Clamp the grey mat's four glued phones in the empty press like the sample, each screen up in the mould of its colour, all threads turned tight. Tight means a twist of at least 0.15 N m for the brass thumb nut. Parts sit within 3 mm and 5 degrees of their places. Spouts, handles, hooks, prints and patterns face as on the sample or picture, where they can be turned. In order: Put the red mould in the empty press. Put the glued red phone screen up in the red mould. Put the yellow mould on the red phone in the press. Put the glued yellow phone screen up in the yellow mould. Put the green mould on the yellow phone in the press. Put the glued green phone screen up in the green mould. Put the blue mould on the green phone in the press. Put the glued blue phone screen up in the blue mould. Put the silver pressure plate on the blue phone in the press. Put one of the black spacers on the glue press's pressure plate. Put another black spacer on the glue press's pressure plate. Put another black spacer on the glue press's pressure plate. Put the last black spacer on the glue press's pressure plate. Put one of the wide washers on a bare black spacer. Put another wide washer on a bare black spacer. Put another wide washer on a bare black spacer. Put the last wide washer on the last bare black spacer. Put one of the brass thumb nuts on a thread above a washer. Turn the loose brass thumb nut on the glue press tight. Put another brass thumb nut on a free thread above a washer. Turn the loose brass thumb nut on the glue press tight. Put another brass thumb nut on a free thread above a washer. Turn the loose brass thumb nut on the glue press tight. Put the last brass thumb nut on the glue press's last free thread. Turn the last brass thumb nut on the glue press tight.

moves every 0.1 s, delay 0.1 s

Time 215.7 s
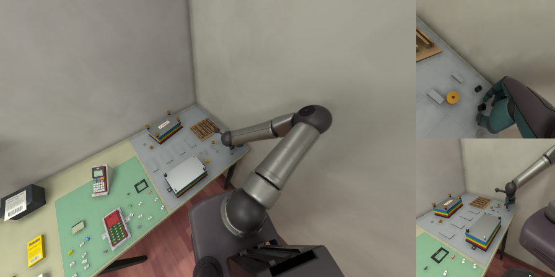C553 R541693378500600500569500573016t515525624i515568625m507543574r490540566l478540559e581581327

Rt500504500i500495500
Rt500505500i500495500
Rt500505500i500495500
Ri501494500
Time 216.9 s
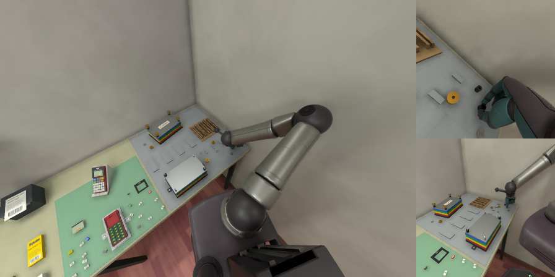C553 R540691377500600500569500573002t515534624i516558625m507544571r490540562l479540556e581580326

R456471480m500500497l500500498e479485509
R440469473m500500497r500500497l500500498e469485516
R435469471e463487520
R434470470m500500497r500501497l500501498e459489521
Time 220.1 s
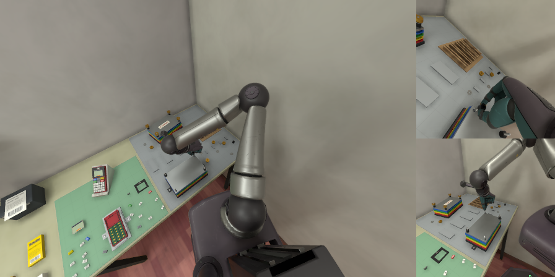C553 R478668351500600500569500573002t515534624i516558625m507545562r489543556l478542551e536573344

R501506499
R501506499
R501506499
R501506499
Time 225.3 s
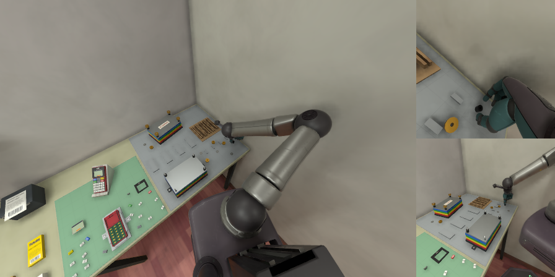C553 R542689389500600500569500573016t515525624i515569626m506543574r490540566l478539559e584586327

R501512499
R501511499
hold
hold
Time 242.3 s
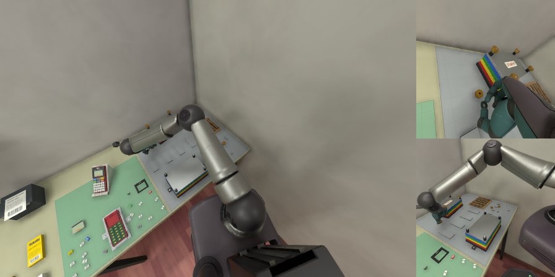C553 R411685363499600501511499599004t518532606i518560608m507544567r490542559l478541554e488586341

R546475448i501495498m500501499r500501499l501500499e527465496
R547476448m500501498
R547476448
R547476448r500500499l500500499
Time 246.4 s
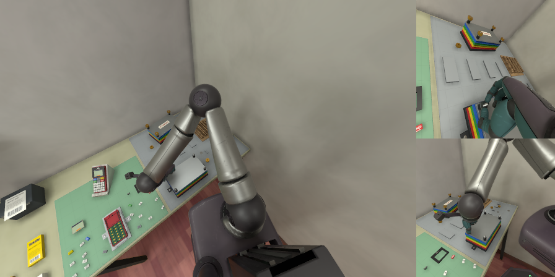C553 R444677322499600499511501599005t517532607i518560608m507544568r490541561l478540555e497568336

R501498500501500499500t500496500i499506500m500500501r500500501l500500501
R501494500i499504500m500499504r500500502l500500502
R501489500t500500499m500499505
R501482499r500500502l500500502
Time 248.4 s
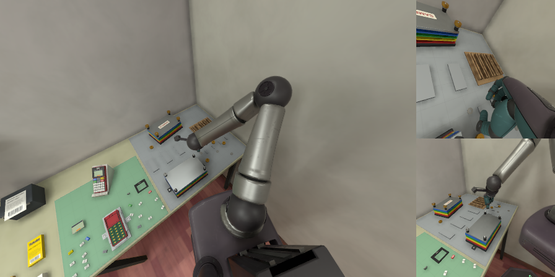C553 R488683368500600499522501598012t517528606i517566608m507543574r490540566l478539560e545569340

R500536498
R501519498
hold
hold
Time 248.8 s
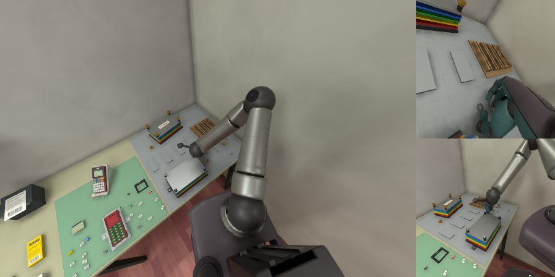C553 R488695368500600500523500597012t517528606i517566608m507543574r490540566l478539560e543577346

hold
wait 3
R499499500
hold
hold
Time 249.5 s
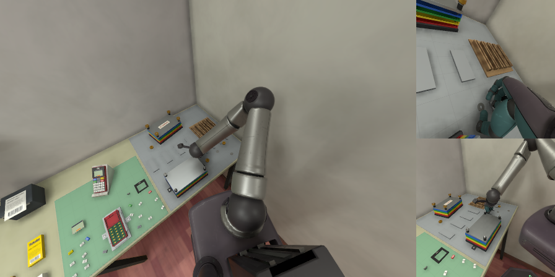C553 R488695368500600500523500597012t517528606i517566608m507543574r490540566l478539560e542577346

hold
R501500499
R501505499
R501509499
R501510499
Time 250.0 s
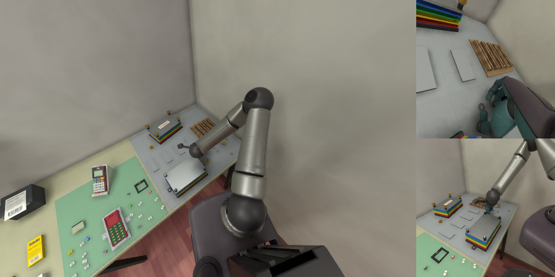C553 R488696368500600500523500597012t517528606i517566608m507543574r490540566l478539560e542579346

R501508499
R501505499
hold
hold
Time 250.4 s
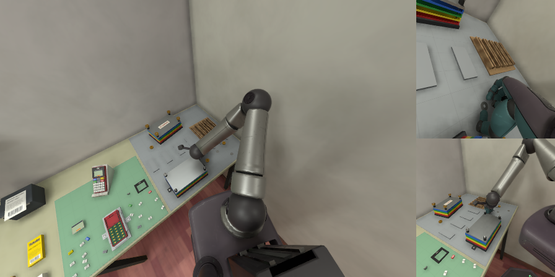C553 R488699368500600500523500597012t517528606i517566607m507543574r490540566l478539560e541580347

Rt500505500i500495500
hold
hold
Ri500495500
hold
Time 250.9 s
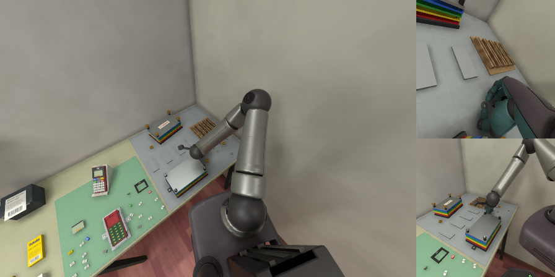C553 R488699368500600500523500597006t517532606i518562607m507543574r490540566l478539560e541580347

Rt500501500i500496501
Rt500499499i500499499
Rt501502498i501498498m500500497r500500497l501501498
hold
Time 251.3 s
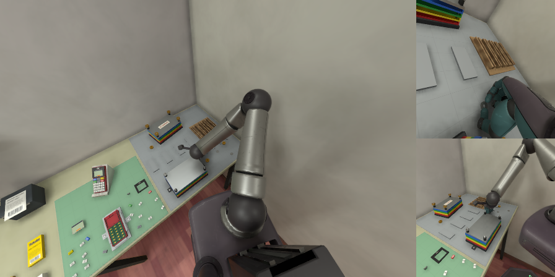C553 R488699368500600500523500597005t517531606i518560608m507543574r490540566l478539560e541580347

Rt501504498i501496499m500500497r500500497l501501497
Rt500503499m500500497r500500497l501500497
Rm500500497r500500497
R500500499m500500497r500500497l500500498
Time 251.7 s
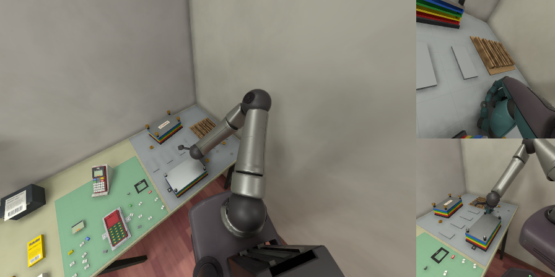C553 R488699368500600500523500597005t518532606i519560608m507543570r490540562l479540556e541580347

Rm500500497r500500497l500500498
R500499499
R500497499m500500497r500501498l500501498
R500492499
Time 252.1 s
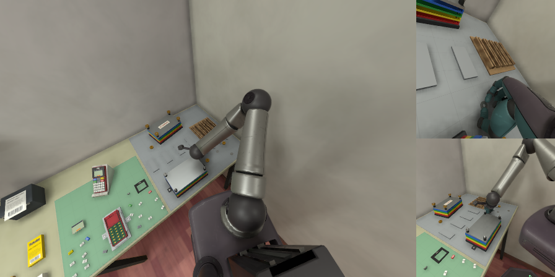C553 R488699368500600500523500597004t518532607i519560608m507543566r490540559l479540554e541580347

R501477499500502500500
R501460499500505500500m500501499r499502499l500501499
R501444497500510500500e506456472
R502436493500513500500e506453466
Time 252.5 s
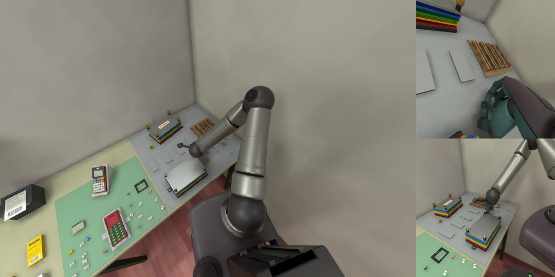C553 R488689368500600500527500596005t518532607i519560608m507544564r490541558l478541552e542570341

R506440477500515500500e504454463
R511451459500517500500e500459464
R515469443499517500500e496468470
R517484435499516500500e492477478
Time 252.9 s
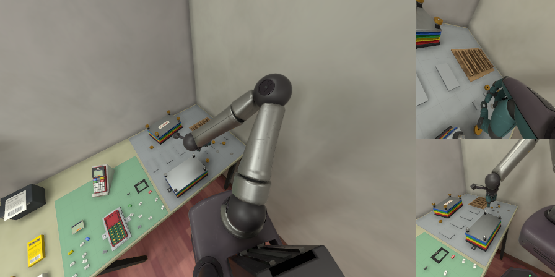C553 R490670359500600501545500589005t518532607i519560608m507544564r490542557l478541552e543555329

R518495431499515500500e487486487
R517502434500513499500e484492496
R513509451500509499500
R509513471500505499500
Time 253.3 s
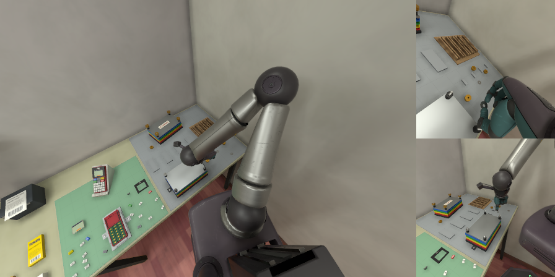C553 R496668336500600501559499580005t518532607i519560608m507544564r490542557l478541552e538551326

R504511487499503500500
R502506495
hold
hold
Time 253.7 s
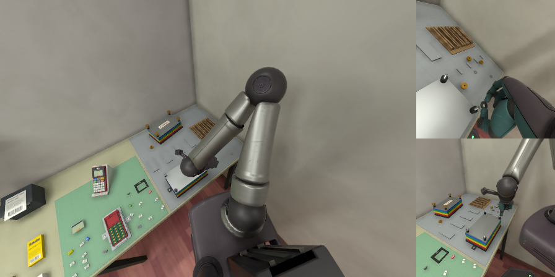C553 R497671331500600500562500578005t518532607i519560608m507544564r490542557l478541552e535553329

hold
R499501500
R497502499
R495503499
R495504499
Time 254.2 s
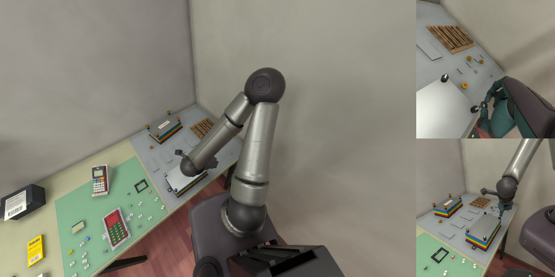C553 R496671331500600500562500578005t518532607i519560608m507544564r490542557l478541552e534554330

R497504499
R499504499
hold
hold
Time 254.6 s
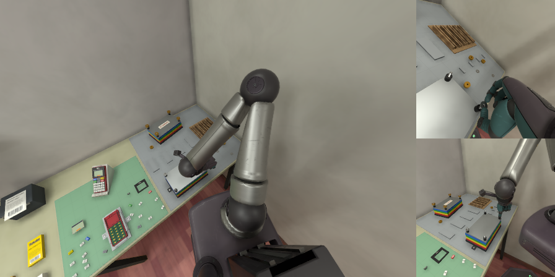C553 R495673331500600500562500578005t518532607i519560608m507544564r490542557l478541552e532556332

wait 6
R502500499
hold
R501502499
R501504499
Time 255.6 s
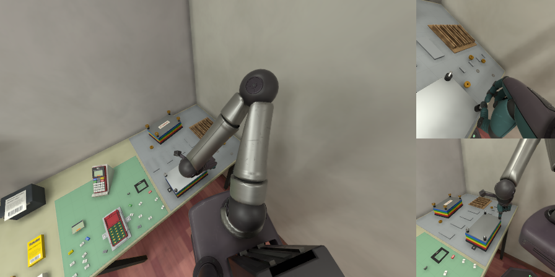C553 R495673331500600500562500578005t518532607i519560608m507544564r490542557l478541552e532556332

R501505499
R501506499
R501506499
R501506499
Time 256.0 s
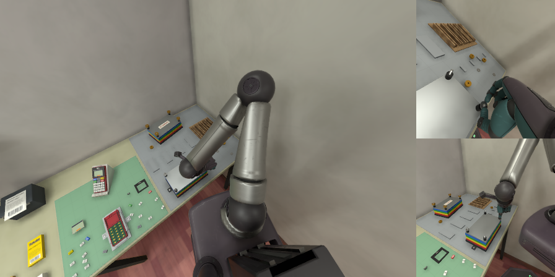C553 R495676331500600500562500578005t518532607i519560608m507544564r490542557l478541552e531558334

R501505499
hold
hold
hold
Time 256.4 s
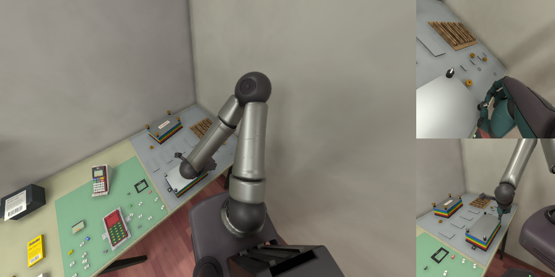C553 R495677331500600500562500578005t518532607i519560608m507544564r490542557l478541552e530559335

Rt500501499i500498499
R501500499501500501500t500500499i500499500
Rt500498500i500502500
Rt500495500i500505500
R500499499500500500500i500506500
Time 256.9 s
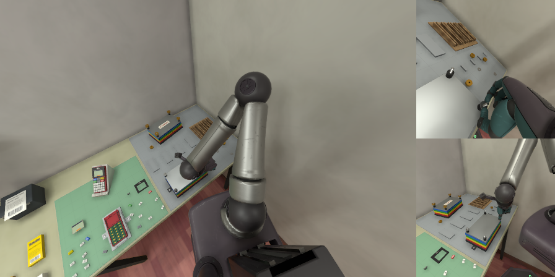C553 R495677331500600501562500578006t518531606i519560608m507544564r490542557l478541552e530559335

R500498499i499505500m500499505r500500502l500499503
R501494499i499502500m500500506r501497504
R502489499m500500506r500498506l501498505
R502482499m499500506r500500504l501499504
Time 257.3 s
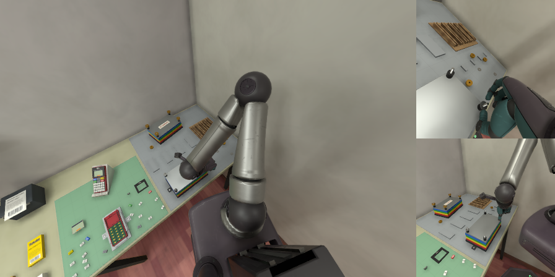C553 R495676331500600501562500578013t518527606i518566608m507544569r490540560l478540555e531557333

R501477501r500500504l501499504
R505476510500499500500l500500502e524480476
R511479521500497500500m500500501r500500502
R520486537500496500500l500500501
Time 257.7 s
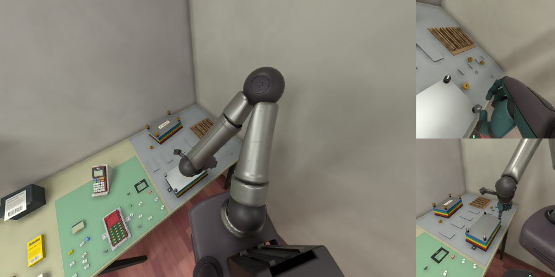C553 R496669333500600501562500579013t518527606i518566608m506543574r490540565l479539559e539551325

R526492549500495500500r500500501
R529496557500495500500
R530500559500495500500e534505491
R530507558501495500500e530513502
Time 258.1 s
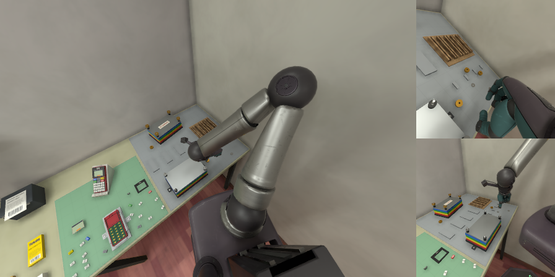C553 R505666350500600500557500582013t518527606i518566608m506543574r490540566l479539560e551549319

R528517555501495500500e526521512
R522533543501495500500e519531526
R516548530501495500500e513541537
R508558515501495500500e507548543
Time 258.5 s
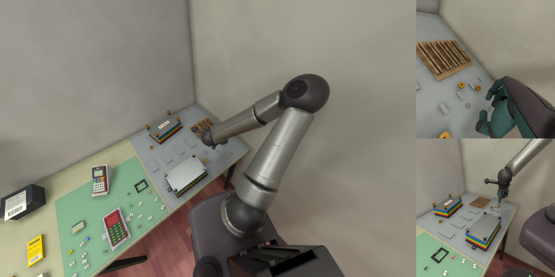C553 R514673368500600500552500585013t518527606i518566608m506543574r490540566l479539560e559559326

R503559505501496500500e503550541
R499548499500497500500e500542532
R499534497
R499518498
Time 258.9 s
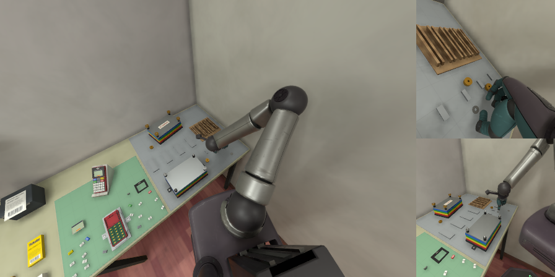C553 R515692371500600500548500588013t518527606i518566608m506543574r490540566l479539560e560573337

R500507498501500500500
hold
hold
hold
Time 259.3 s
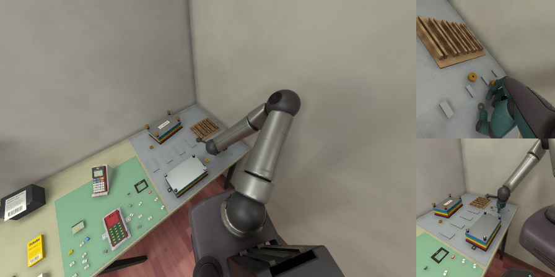C553 R515695371500600500548500588013t518527606i518566608m506543574r490540566l479539560e560575339

hold
hold
R499500500
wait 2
R500499499
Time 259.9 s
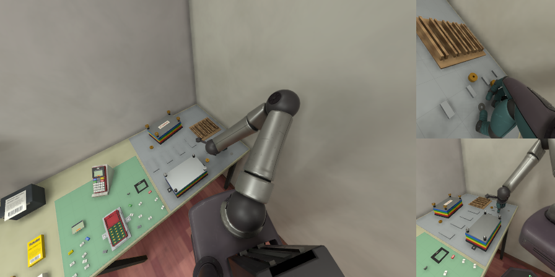C553 R515695371500600500548500588013t518527606i518566608m506543574r490540566l479539560e559576339

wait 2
R501502499
R501506499
R501509499
R501509499
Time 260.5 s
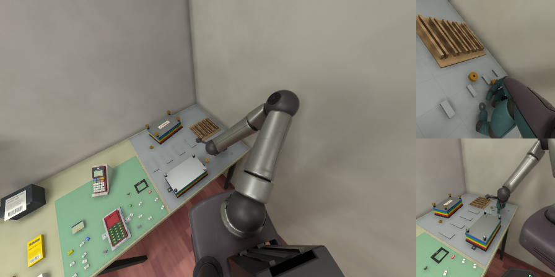C553 R515697371500600500548500588013t518527606i518566608m506543574r490540566l479539560e559577340

R501506499
R501503499
R500501499
hold
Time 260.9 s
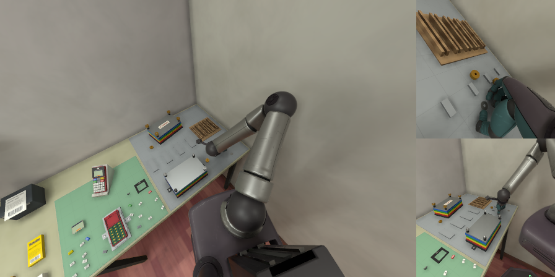C553 R515699371500600501548500588012t518527606i518566608m506543574r490540566l479539560e559578341

hold
Rt499505500i500495500
hold
Rt500505500
Ri500495500
hold
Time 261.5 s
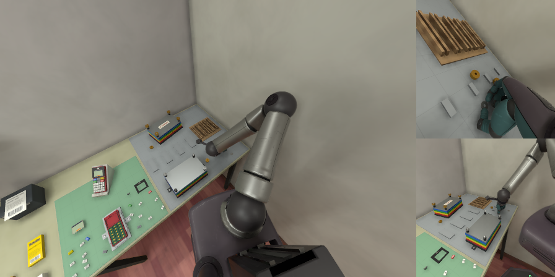C553 R515699371500600500548500588006t517532606i518562608m506543574r490540566l479539560e559578341

Rt500498500i500499500
R500501499t500500499i500498499m500500499r500500499l500500499
Rt500502498i500497498m500500497r500500497l501500497
Rt501503498i501496498
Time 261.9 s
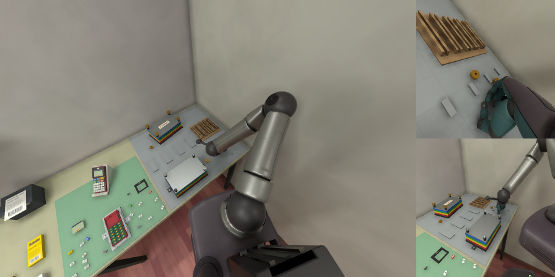C553 R515699371500600500548500588006t518531606i518560607m506543573r490540565l478539559e559579341

Rt500503499m500500497r500500497
Rm500500497r500500497l500500498
Rm500500497l500500498
Rm500500497r500500497l500500498
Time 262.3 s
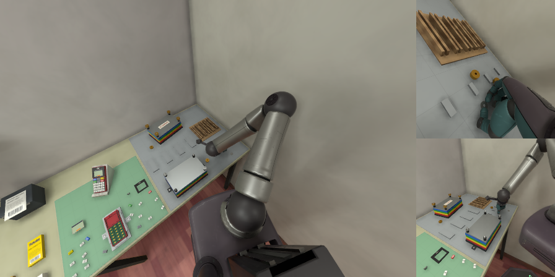C553 R515699371500600500548500588005t518532606i518560607m506543569r490540562l479539556e559579341

Rm500500497l500501498
R500498499
R500496499m500501498r500501498l500501498
R495488496
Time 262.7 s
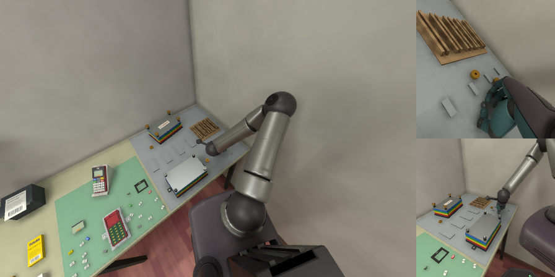C553 R515699371500600500548500588005t518532607i518560607m506544566r490540559l479540554e559578341

R486476491
R473466484m500500499r499501499l500501499
R461461477t499502499i500497499e476475493
R453460473t499501499m500500501r500501501l500500501e472477495
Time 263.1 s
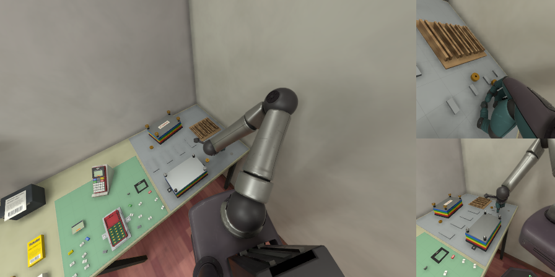C553 R509690367500600501548500588006t518532607i518560607m506544565r490541558l478541552e554570338

R451459471m500500502e469478494
R450459470t500502499i501496499e468478493
R450459470t500503498i501495498e467480493
R457470474m500500499e471487497
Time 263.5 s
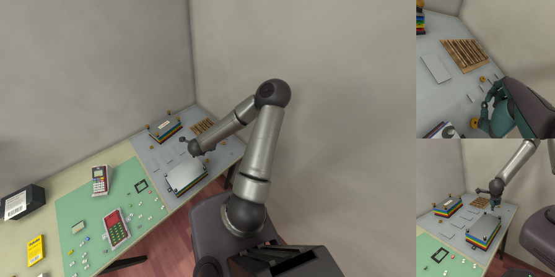C553 R491675357500600501548499588005t517532607i518560608m506544566r490542559l478541553e543562336

R470487482t500504498r499500499l501500499
R485500490
R494503496t500502499
Ri500496499m500500501r500500501l500500501
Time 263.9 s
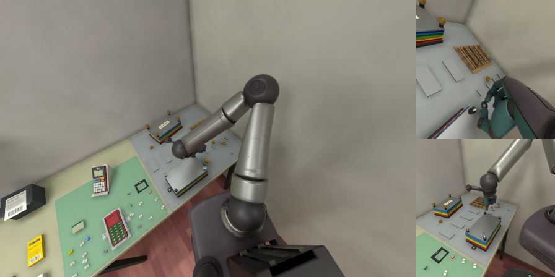C553 R481671352500600501548499588005t517532607i518560608m506544565r490542558l479541553e536562337

Rm500500502
R501500499r500500502
Rl501500501
hold
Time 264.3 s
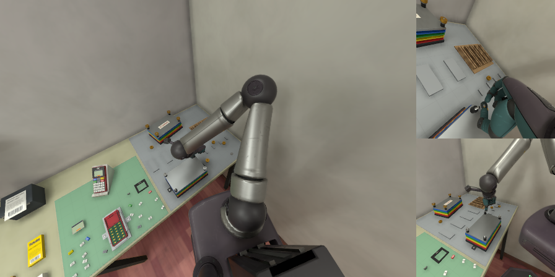C553 R481671351500600500548500588005t518532607i518560609m506544567r490542560l478541554e536562337

hold
hold
R502500499
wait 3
R498500500500500499500
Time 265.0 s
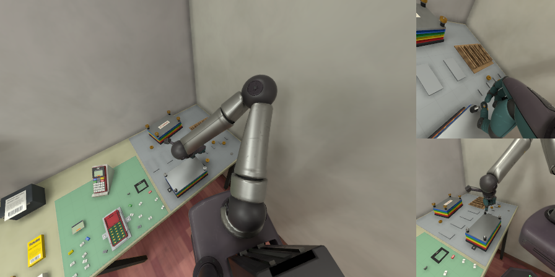C553 R481671351500600500548500588005t518532607i518560609m506544567r490542560l479541554e536562337

R496501499
R495502499500500499500
R495503498
R497503499
